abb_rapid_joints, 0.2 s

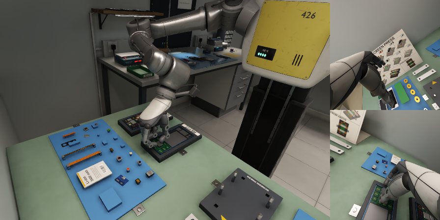R joints 56 54 -67 114 -138 70 -96, 547 -120 842, -8 18 -98, 99 -6 -10, 2, tips 17 37 122, 19 64 123, 7 47 79, -11 44 70. L joints 53 77 -36 132 64 -86 64, 589 306 1112, 0 0 -100, -100 0 0, 104, tips 9 10 133, 25 -112 135, 7 -113 135, -11 -113 131. Torso joints 721. Base. Camera 850 219 1229, -60 -63 -50, -75 65 7
T_ROB_R: MoveAbsJ [56.4,53.6,-66.6,114.1,-137.6,70.2,-96.4], vmax, fine, tool0;
T_ROB_R: g_MoveTo 1.9;
T_ROB_R: Set_thumb [17.5,37.0,121.7];
T_ROB_R: Set_index [18.7,63.6,123.0];
T_ROB_R: Set_middle [6.7,46.7,79.0];
T_ROB_R: Set_ring [-10.7,43.6,70.4];
T_ROB_L: MoveAbsJ [52.9,76.7,-35.7,131.6,64.3,-85.7,63.7], vmax, fine, tool0;
T_ROB_L: g_MoveTo 103.7;
T_ROB_L: Set_thumb [8.8,9.9,133.1];
T_ROB_L: Set_index [24.9,-112.5,134.9];
T_ROB_L: Set_middle [6.5,-112.6,135.3];
T_ROB_L: Set_ring [-11.4,-113.2,131.3];
Set_torso [721.0];
Set_base [0.0,0.0,0.0];

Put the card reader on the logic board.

T_ROB_R: MoveAbsJ [58.2,49.1,-66.3,107.2,-140.0,68.7,-97.1], vmax, fine, tool0;
T_ROB_R: g_MoveTo 3.5;
T_ROB_R: Set_thumb [17.0,36.4,122.1];
T_ROB_R: Set_index [17.7,65.6,123.2];
T_ROB_R: Set_middle [6.6,46.8,80.9];
T_ROB_R: Set_ring [-10.7,42.8,71.4];
Set_base [0.0,-0.2,0.0];
